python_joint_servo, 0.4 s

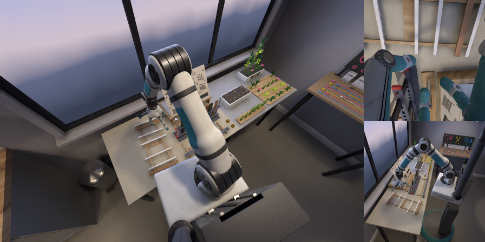R joints -12 42 104 0 34 61, 569 105 214, -2 0 -100, 65 -76 -1, 54, tips 0 -35 147, 113 -37 129, 21 29 147, -20 28 147, -110 -36 132. Torso joints 861. Base. Camera 8 159 1015, 50 -23 -83, -41 -91 0
arm.servo_j([-0.201, 0.740, 1.818, 0.005, 0.601, 1.061])
arm.gripper.move(0.054)
arm.move_thumb(0.000, -0.035, 0.147)
arm.move_index(0.113, -0.037, 0.129)
arm.move_middle(0.021, 0.029, 0.147)
arm.move_ring(-0.020, 0.028, 0.147)
arm.move_little(-0.110, -0.036, 0.132)
torso.move(0.861)
base.move(0.000, 0.000, 0.000)

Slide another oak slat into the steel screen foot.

arm.servo_j([-0.308, 0.952, 1.558, 0.017, 0.639, 1.381])
arm.move_middle(0.021, 0.028, 0.147)
arm.move_little(-0.113, -0.037, 0.129)
